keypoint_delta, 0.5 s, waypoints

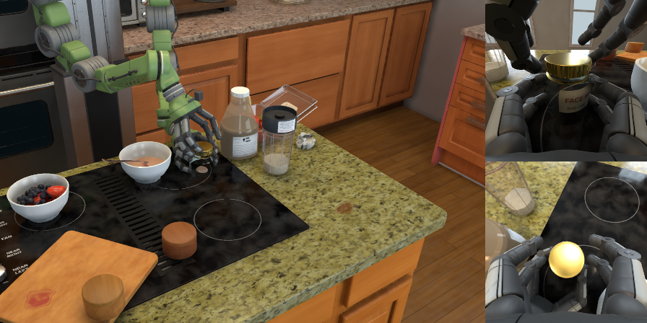R -85 689 1222, 53 78 -34, -54 0 -84, 70, tips 18 -43 146, 18 43 147, -18 43 147, -18 -43 146. L -95 751 1233, 47 11 -87, -88 0 -48, 58, tips 19 39 146, 18 -36 146, -18 -38 146, -18 41 146. Camera 779, 2 52 85, 100 -3 0

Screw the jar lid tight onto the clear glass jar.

R548481469392552574387551566t500500500i500500500m500500500r500500500 L500501500514500507488500493t500466489i502549479m501550478r502448479
